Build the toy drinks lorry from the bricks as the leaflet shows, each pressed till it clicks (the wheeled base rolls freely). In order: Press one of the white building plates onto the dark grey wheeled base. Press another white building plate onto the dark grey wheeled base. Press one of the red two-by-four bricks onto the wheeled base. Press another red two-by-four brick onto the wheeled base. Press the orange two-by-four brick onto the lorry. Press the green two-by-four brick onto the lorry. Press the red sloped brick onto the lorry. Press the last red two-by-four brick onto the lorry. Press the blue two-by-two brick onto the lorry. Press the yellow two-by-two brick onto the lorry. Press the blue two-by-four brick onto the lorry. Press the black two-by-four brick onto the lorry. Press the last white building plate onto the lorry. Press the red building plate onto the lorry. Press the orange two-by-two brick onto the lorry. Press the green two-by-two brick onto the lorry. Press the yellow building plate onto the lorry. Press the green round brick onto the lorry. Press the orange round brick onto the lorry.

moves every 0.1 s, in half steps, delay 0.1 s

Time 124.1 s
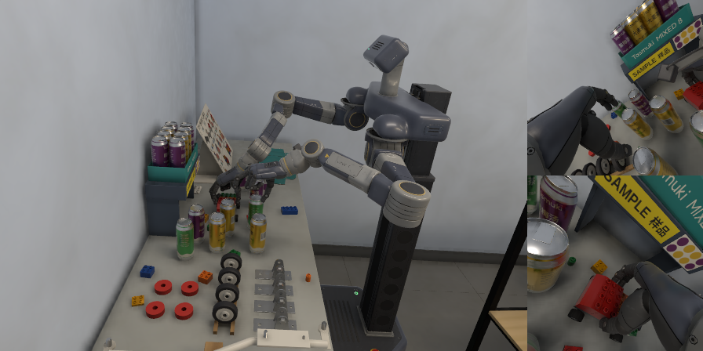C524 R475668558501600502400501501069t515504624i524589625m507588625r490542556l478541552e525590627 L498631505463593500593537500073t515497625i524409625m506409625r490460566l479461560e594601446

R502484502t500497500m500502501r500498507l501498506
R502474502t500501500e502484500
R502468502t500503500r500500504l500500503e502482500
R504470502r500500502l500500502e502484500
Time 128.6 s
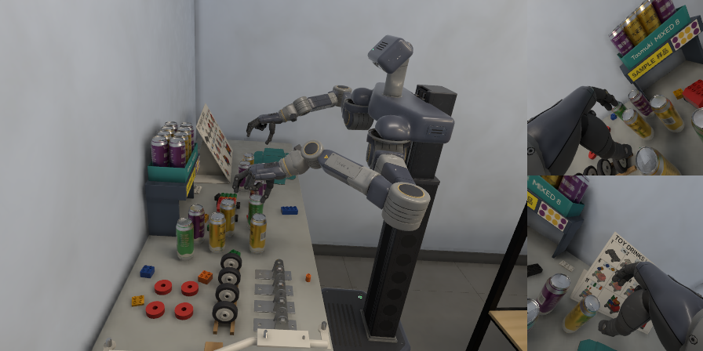C524 R504631638463593502407463504073t515502624i524591625m507591626r490541566l478539559e604591690 L497631503463593502593537495073t515497625i524409625m506409625r490460566l479461560e589602436

B488542466
B487547462
B486552458
B484556455
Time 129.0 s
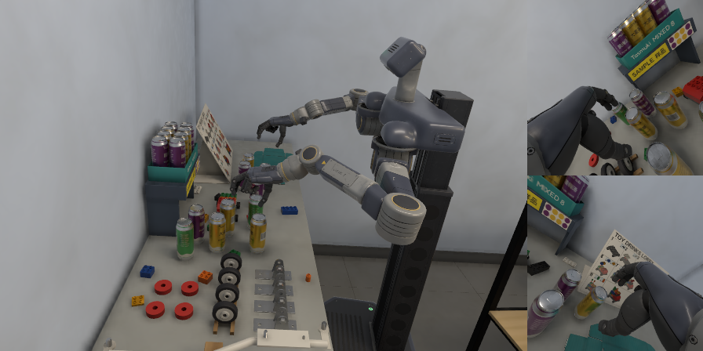C524 R516631630464593506408463515073t515502624i524591625m507591626r490541566l478539559e623591671 L495631497463593506592537485073t515497625i524409625m506409625r490460566l479461560e578602420

B483560452
B483563449
B483565447
B482567447
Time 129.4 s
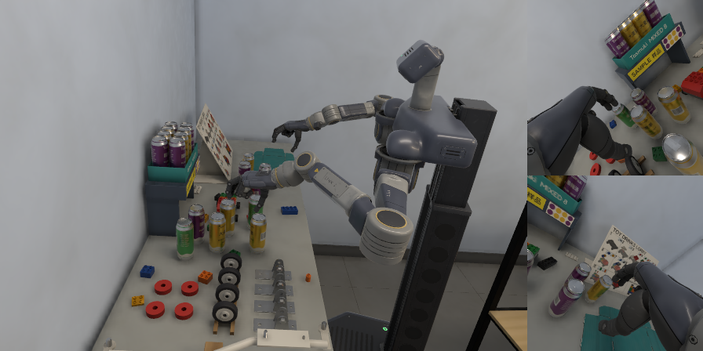C524 R533631618465593512412463528073t515502624i524591625m507591626r490541566l478539559e645591641 L492631490464593511588537471073t515497625i524409625m506409625r490460566l479461560e562602401

B482569446
B482569445
B482569444
B481568445
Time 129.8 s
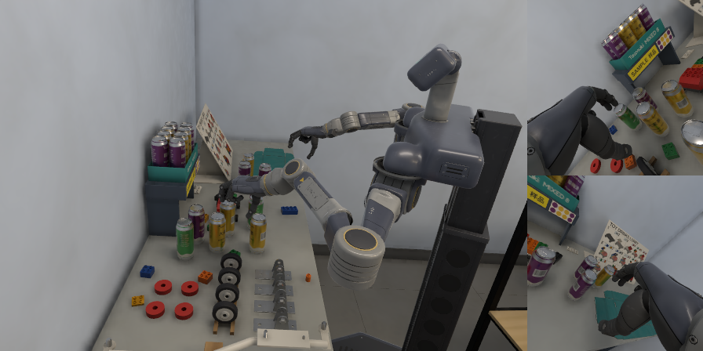C524 R549631602467593517417463543073t515502624i524591625m507591626r490541566l478539559e663591605 L487631482467593517582537457073t515497625i524409625m506409625r490460566l479461560e541602383

B482567447
B483565448
B483562450
B484559452
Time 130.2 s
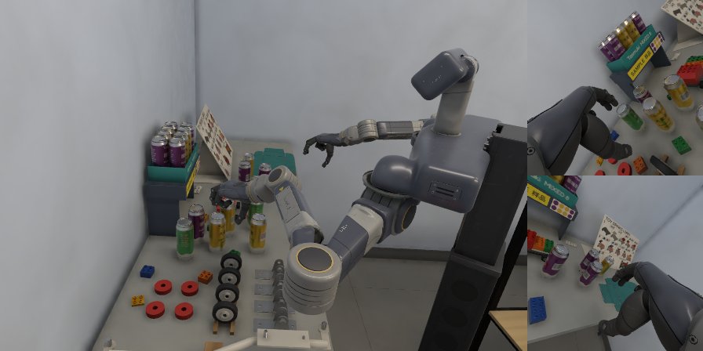C524 R561631583471593522426463556073t515502624i524591625m507591626r490541566l478539559e675591569 L481631475470593523574537444073t515497625i524409625m506409625r490460566l479461560e518602369

B485556456
B486552459
B486546462
B488541466
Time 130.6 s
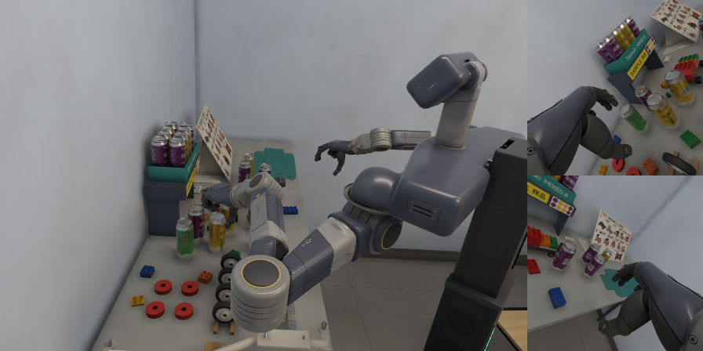C524 R569631567474593526434463565073t515502624i524591625m507591626r490541566l478539559e680591539 L474632471474593526566537435073t515497625i524409625m506409625r490460566l479461560e498602361

B489536471
B491530476
B493524480
B495518485
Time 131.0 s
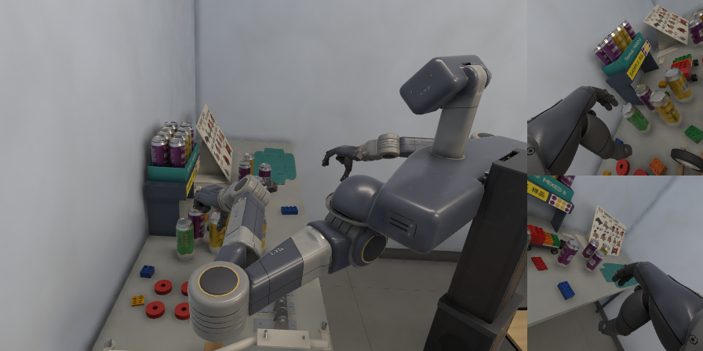C524 R573631556476593528439463570073t515502624i524591625m507591626r490541566l478539559e681591521 L471632468476593529560537429073t515497625i524409625m506409625r490460566l479461560e486602357

B496512491
B498505496
hold
hold
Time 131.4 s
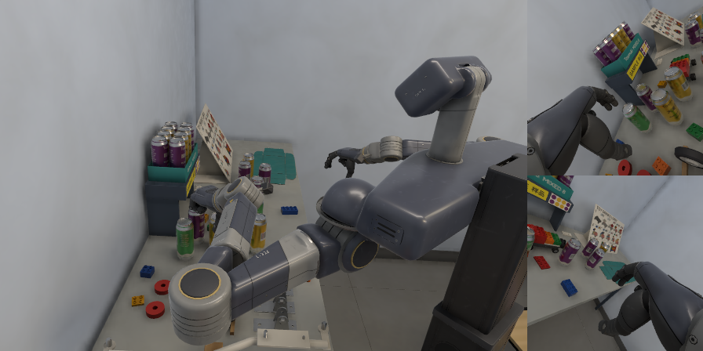C524 R574631553477593529441463572073t515502624i524591625m507591626r490541566l478539559e681591516 L469632467477593529558537428073t515497625i524409625m506409625r490460566l479461560e483602356

hold
hold
hold
L490506497494514499500t500494500i500506500m500507500
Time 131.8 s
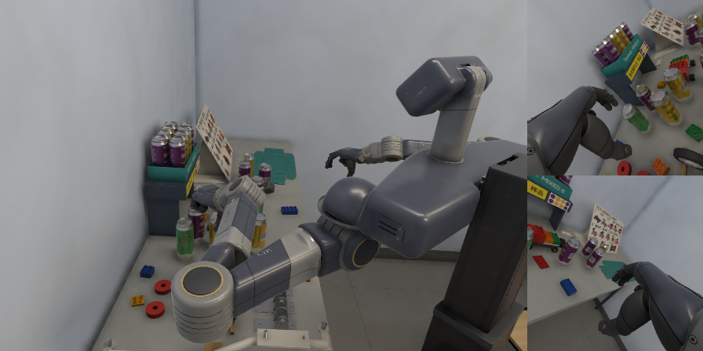C524 R574631553477593529441463572073t515502624i524591625m507591626r490541566l478539559e681591516 L470632468476593529558537428073t515497625i524409625m506409625r490460566l479461560e484602356

L474514496486528495500t500489500i500512500m500512500
L447528495482534496500t500489500m500512500
L425540493482534498500t500490500i500505500m500505500
L411548490484534500500t500497500i500505500m500504500
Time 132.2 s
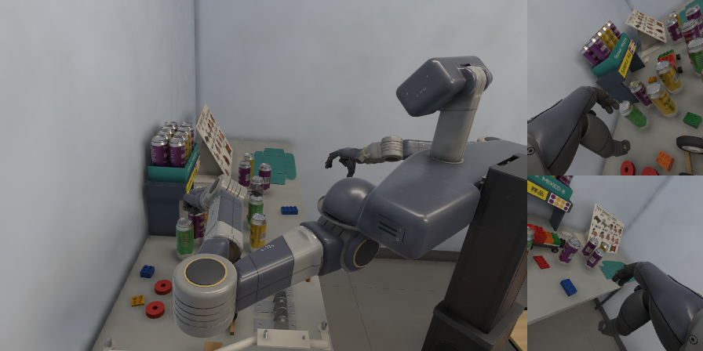C524 R574631553477593529441463572073t515502624i524591625m507591626r490541566l478539559e681591516 L462637467484596522543527414052t515487625i524420626m506421625r490460566l479461560e484593355

L403554489484534500500t500498500
L401560489484534501500t500499500i500502500
L405566491484536503500t500489498i499505499m500506498r500500498l500499498
L409572490482538506500t500497500i500502500m500502500r500500499l500500499
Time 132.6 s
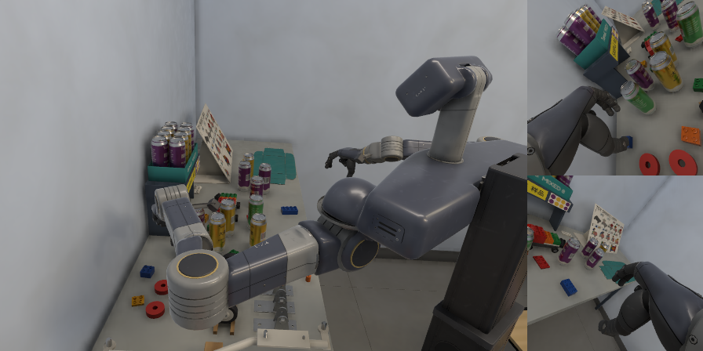C524 R574631553477593529441463572073t515502624i524591625m507591626r490541566l478539559e681591516 L440649465489598514520516403046t515484625i524423626m506423625r490460566l479461560e480603363

L415576492479540508500t499500500i501500500m500499500r500501500l500500501
L439572494481536508500t500504500i500498500m500497501r500500501l500500501
L469560495487526507500t500503500e487518551
L489538495492514505500
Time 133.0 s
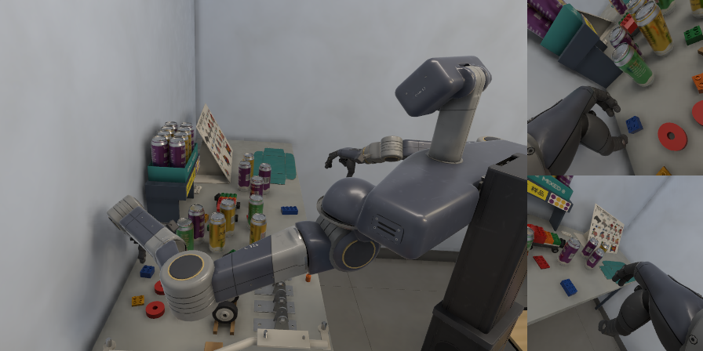C524 R574631553477593529441463572073t515502624i524591625m507591626r490541566l478539559e681591516 L424666464488599503492502400043t515482624i524424625m506424625r490460566l479461560e475611378

L500514496
hold
hold
hold
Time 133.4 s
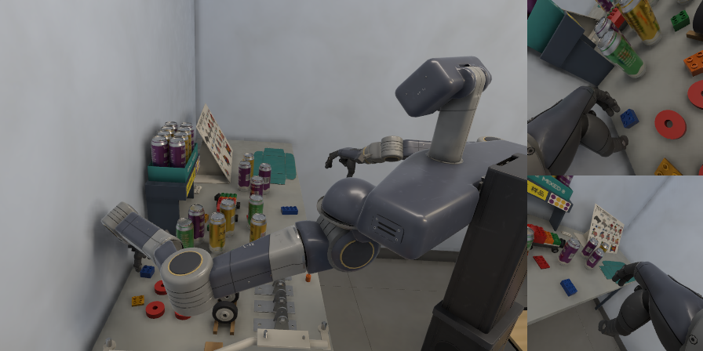C524 R574631553477593529441463572073t515502624i524591625m507591626r490541566l478539559e681591516 L424669463487599502488500401044t515483624i523424625m506424625r490460566l479461560e475612379

hold
hold
L502496500
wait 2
L502498504
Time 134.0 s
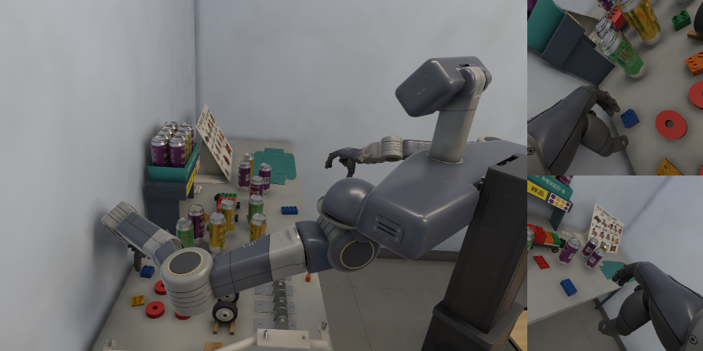C524 R574631553477593529441463572073t515502624i524591625m507591626r490541566l478539559e681591516 L424669463487599502489500401044t515483624i523424625m506424625r490460566l479461560e475612379

L506498518
L507498531
L506498524500502502500
hold
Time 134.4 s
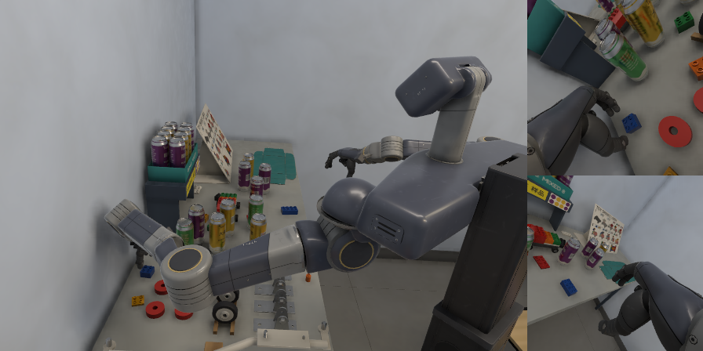C524 R574631553477593529441463572073t515502624i524591625m507591626r490541566l478539559e681591516 L425669468487599502488500401044t515483624i523424625m506424625r490460566l479461560e474612382

hold
hold
hold
hold
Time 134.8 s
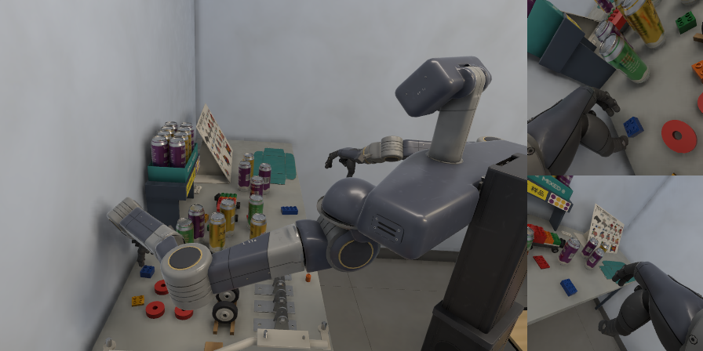C524 R574631553477593529441463572073t515502624i524591625m507591626r490541566l478539559e681591516 L425669468486599502488500401044t515483624i523424625m506424625r490460566l479461560e474612382

L502500498
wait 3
L502524500
L502546500
L502548500e503522512
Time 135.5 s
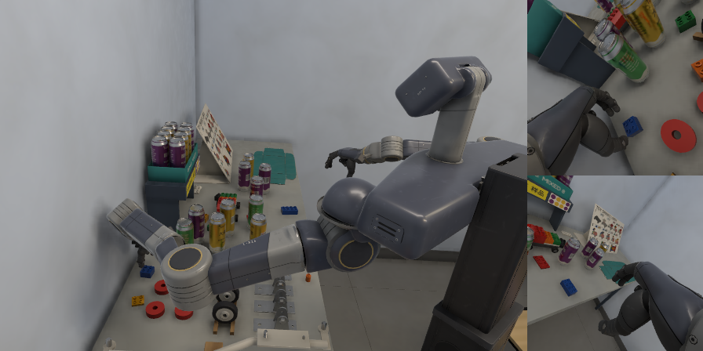C524 R574631553477593529441463572073t515502624i524591625m507591626r490541566l478539559e681591516 L425673468486599502488500401044t515483624i523424625m506424625r490460566l479461560e475615383

L502536500e503512508
L502524500
L502512498
hold
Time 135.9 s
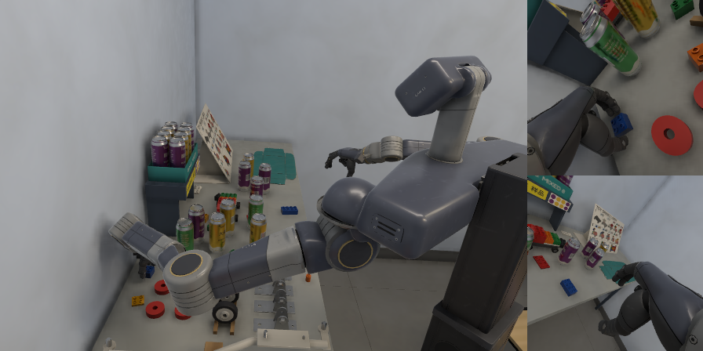C524 R574631553477593529441463572073t515502624i524591625m507591626r490541566l478539559e681591516 L425680468486599502488500401044t515483624i523424625m506424625r490460566l479461560e475617384

L502500498
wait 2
Lt500496500i500503500m500504500
Lt500495500i500504500m500505500
Lt500495500m500505500
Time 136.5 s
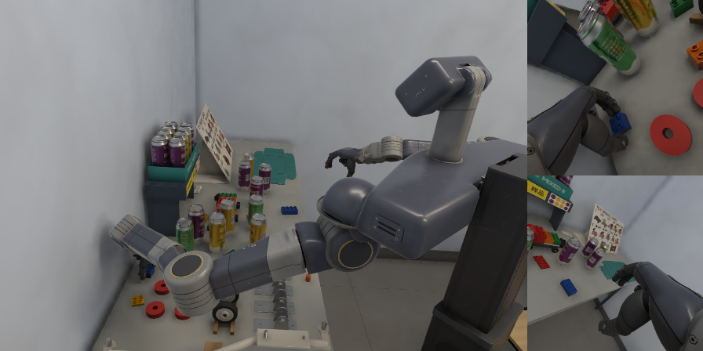C524 R574631553477593529441463572073t515502624i524591625m507591626r490541566l478539559e681591516 L425680468486599502488500401041t515481624i523425625m506425625r490460566l479461560e475617384

Lt500496500i500504500m500505500
Lt500496500i500504500m500505500
Lm500505500
Lt500496500i500504500m500505500
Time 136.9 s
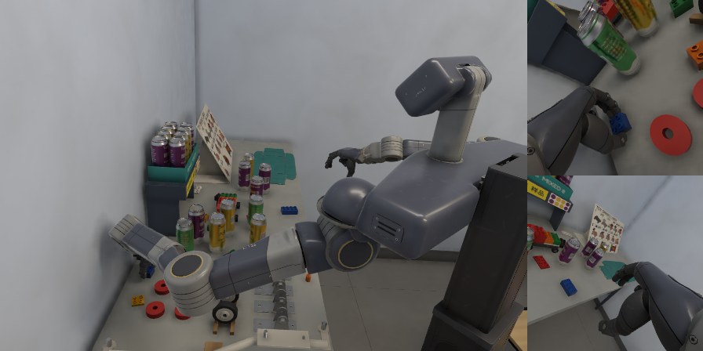C524 R574631553477593529441463572073t515502624i524591625m507591626r490541566l478539559e681591516 L425680468486599502488500401031t515476624i523430625m506431625r490460566l479461560e475617384

Lt500501500i500504500m500499500
Lm500499500
Lt500492498i500502499m500505498
Lt502476494i499507498m499512496r500500497l500500498
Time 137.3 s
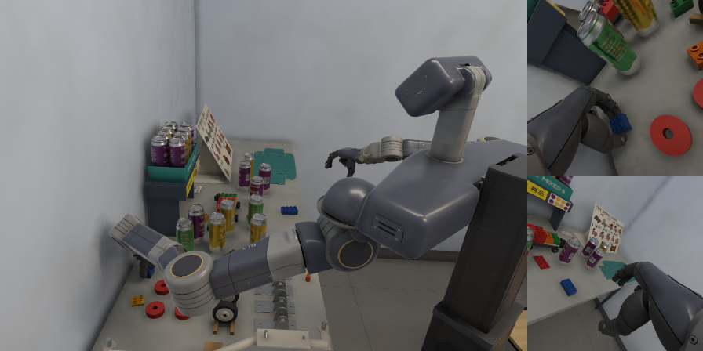C524 R574631553477593529441463572073t515502624i524591625m507591626r490541566l478539559e681591516 L425680468486599502488500401031t515478624i523433625m506432626r490460566l479461560e475617384

Lt504464487i498514496m499518493l501500497
Lt504463485i498517495m499518492r500500497
Lt504464485i498518494m499520492r500500497l501499497
Lr500500497
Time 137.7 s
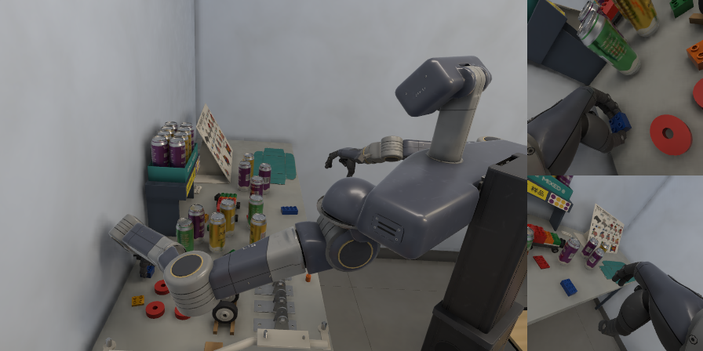C524 R574631553477593529441463572073t515502624i524591625m507591626r490541566l478539559e681591516 L425680468486599502488500401026t515473624i523433625m506433625r490460563l479461557e475617384

Ll500500498
Lr500500497l500500498
L502494500
L502468498
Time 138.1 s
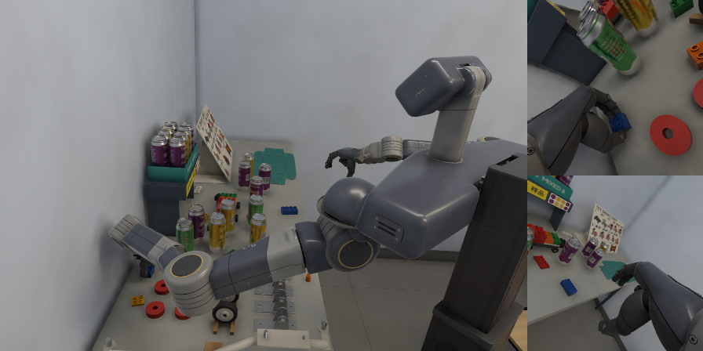C524 R574631553477593529441463572073t515502624i524591625m507591626r490541566l478539559e681591516 L425680468486599502488500401025t516473624i523433625m505434625r490460560l479460554e475617384

L502438498t503464485r500499498l500499498
L506410501
L513394505500502498500e489444495
L528392515500508498500r500499499l500499499e492442499
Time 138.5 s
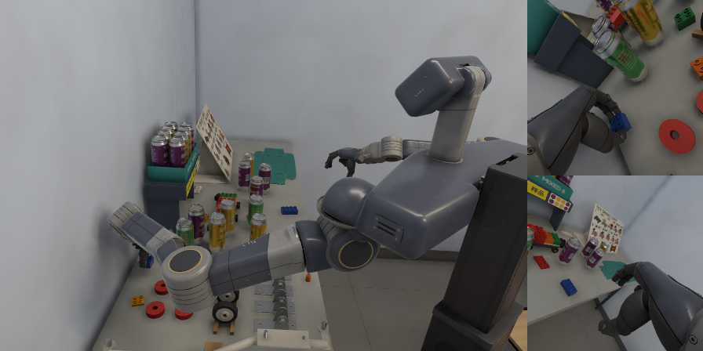C524 R574631553477593529441463572073t515502624i524591625m507591626r490541566l478539559e681591516 L425665469486599502487500401025t516473624i523433625m505434626r490459557l478459552e474608381

L547402526500514500500e492448505
L566418538500518500500e495456509
L579432545500520500500r499499499l500500499e495466514
L589448552500524500500e494476525
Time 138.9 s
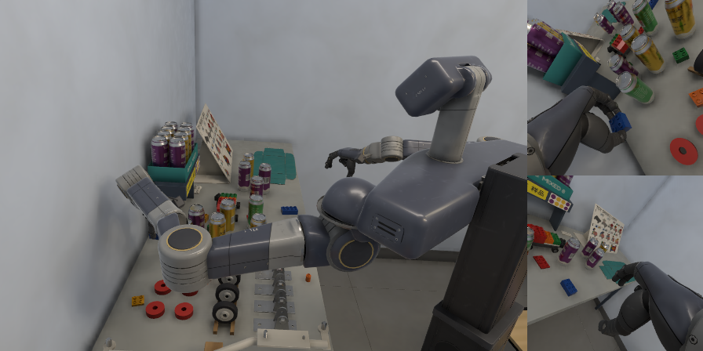C524 R574631553477593529441463572073t515502624i524591625m507591626r490541566l478539559e681591516 L437646475486599503476500403025t516473624i523433625m505434626r490458557l478458551e472598383

L593460554502526500500e493484531
L596470555502526500500e494486539
L593478554500526500500e494488545
L579486545500522500500e496496541
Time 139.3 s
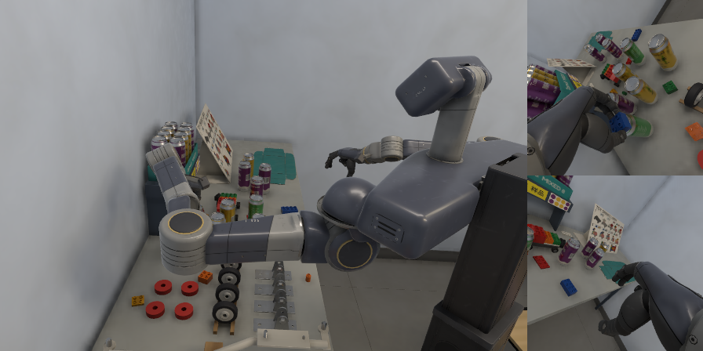C524 R574631553477593529441463572073t515502624i524591625m507591626r490541566l478539559e681591516 L457637488487599506458500409025t516473624i523433625m505434626r490458556l478458551e471595390

L559494533502516500500t502464485r500499500e497498534
L534498517
L510498503500502498500
hold
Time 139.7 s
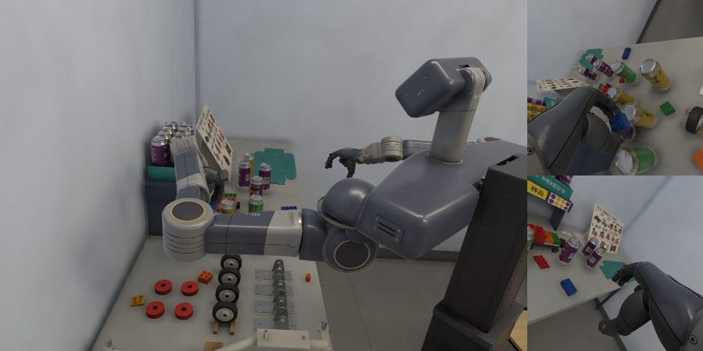C524 R574631553477593529441463572073t515502624i524591625m507591626r490541566l478539559e681591516 L468636494487599508449500414025t515473624i523433625m505433626r490457556l478458551e471594394

hold
hold
hold
B501497501
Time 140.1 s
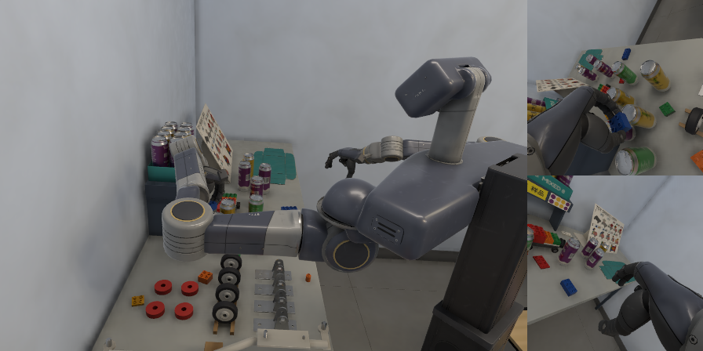C524 R574631553477593529441463572073t515502624i524591625m507591626r490541566l478539559e681591516 L468636494488599507449500414025t515473624i523433625m505433626r490457556l478458551e471594394

B502490505
B504480510
B506470515
L509498505500500502500 B508461520
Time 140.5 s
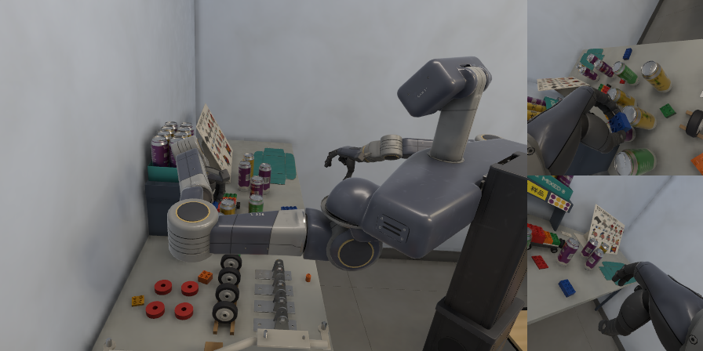C524 R575631558476593529439463570073t515502624i524591625m507591626r490541566l478539559e683591525 L470636496488599507452501412025t515473624i523433625m505433626r490457556l478458551e477594397

L507498505 B510453525
B512446528
B514441530
B514437532
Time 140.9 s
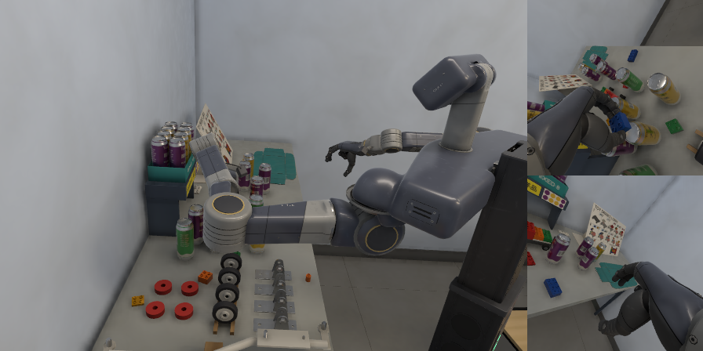C524 R578631575474593526434463565073t515502624i524591625m507591626r490541566l478539559e688591550 L478636504487599506459501409025t515473624i523433625m505433626r490457556l478458551e493595405

B515436533
B515436533
B514438532
B513441531
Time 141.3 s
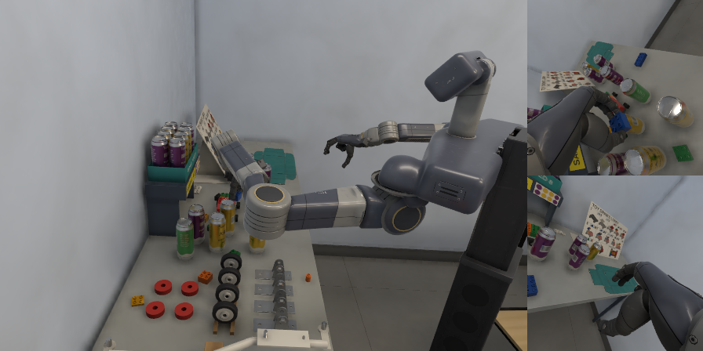C524 R579631595471593523427463558073t515502624i524591625m507591626r490541566l478539559e691591582 L488636515486599505469500405025t515473624i523433625m505433626r490457556l478458551e512595418

B512446528
B511452525
B509460521
B507469516
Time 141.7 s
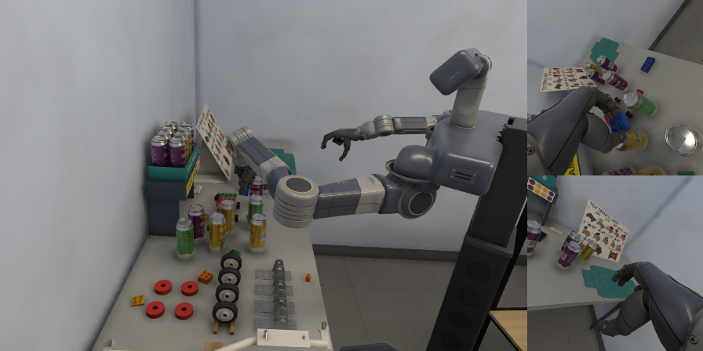C524 R579631611470593521423463552073t515502624i524591625m507591626r490541566l478539559e692591606 L494636524486599504476500403025t515473624i523433625m505433626r490457556l478458551e526595428

B504478511
Lt502465486m500520491 B502488506
B502495503
B507494505
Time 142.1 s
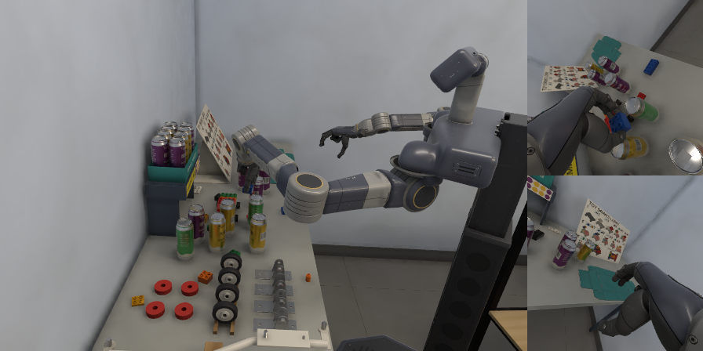C524 R578631615469593520422463550073t515502624i524591625m507591626r490541566l478539559e691591613 L495636526486599503478500402025t514473624i523433625m507433626r490457556l478458551e530595431

B515486511
B523477518
B530469523
B536463527
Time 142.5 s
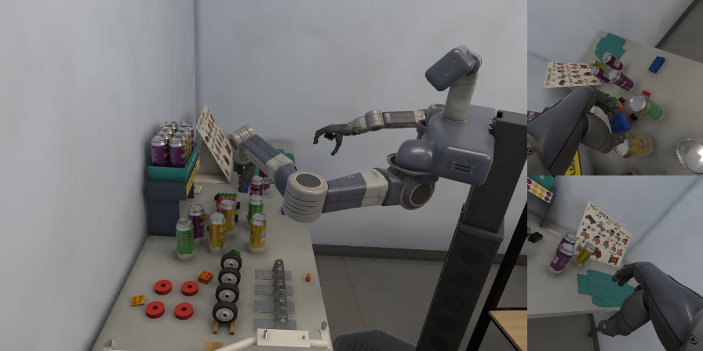C524 R569631624468593519419463546073t515502624i524591625m507591626r490541566l478539559e682591628 L490636530486599503483501401025t514474624i523433625m507433626r490457556l478458551e529595439

B541460531
B544457534
B546456535
B547455535
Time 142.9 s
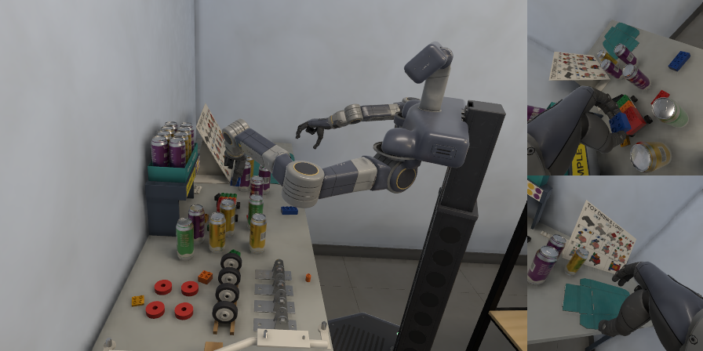C524 R550631642466593515415463538073t515502624i524591625m507591626r490541566l478539559e662591657 L481636541486599501493500400025t514474624i523433625m507433626r490457556l478458551e529595453

B546456535
B543458533
B540461530
Lt504464485 B535466527
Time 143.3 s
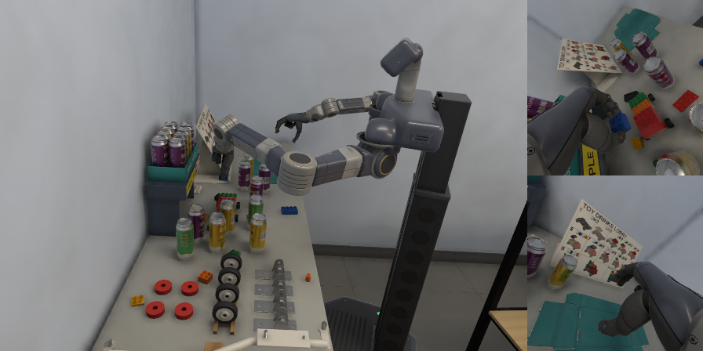C524 R528631658465593512412463529073t515502624i524591625m507591626r490541566l478539559e639591684 L470636551486599500504500400025t514474624i523433625m507433626r490457556l478458551e527594468

B529472523
B521478517
B514486511
B506494505
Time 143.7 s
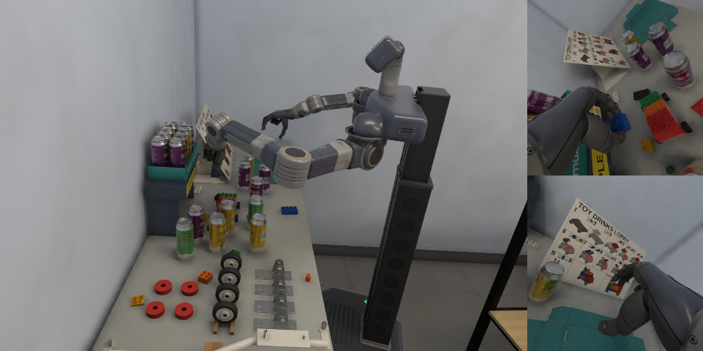C524 R516631665465593510410463524073t515502624i524591625m507591626r490541566l478539559e625591697 L464636555486599499509500400025t514474624i523433625m507433626r490457556l478458551e526594475

hold
hold
hold
hold
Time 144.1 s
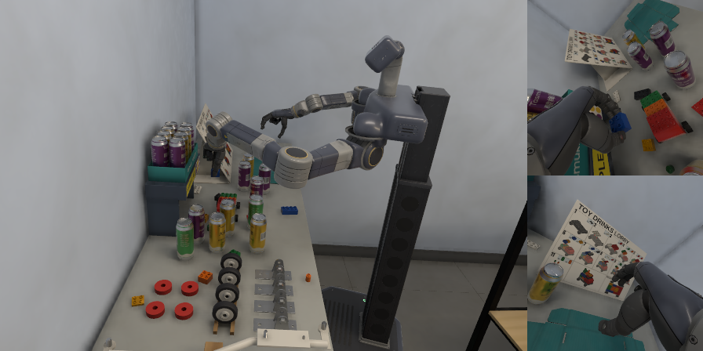C524 R516631664464593510410463524073t515502624i524591625m507591626r490541566l478539559e625591697 L464636554485599499509501400025t514474624i523433625m507433626r490457556l478458551e526594475

hold
hold
hold
hold
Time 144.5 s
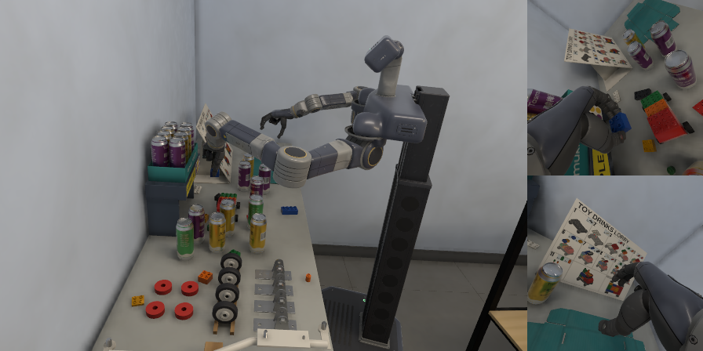C524 R516631665465593510410463524073t515502624i524591625m507591626r490541566l478539559e624591697 L464636555486599499509500400025t514474624i523433625m507433626r490457556l478458551e525595475

L510508519500506500500
L518522544500512500500
L524536566500512500500t505465485m498521490
L529548576500512500500e475516536
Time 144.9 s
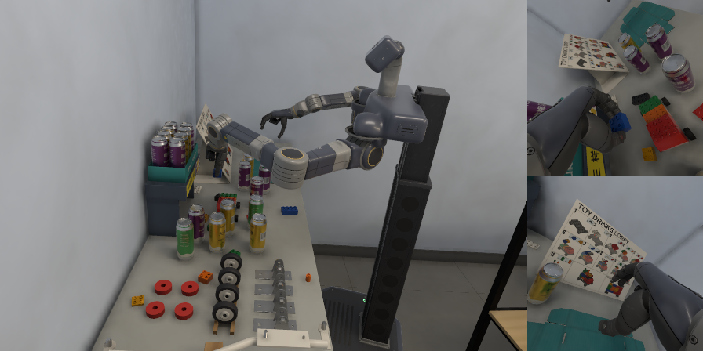C524 R516631665464593510410463524073t515502624i524591625m507591626r490541566l478539559e624591697 L467641563486599500503500400025t514474624i523433625m506433626r490457556l478458551e522597479

L529560574500512500500
L526566562500510500500
L518562539500508500500
L507552515500506502500
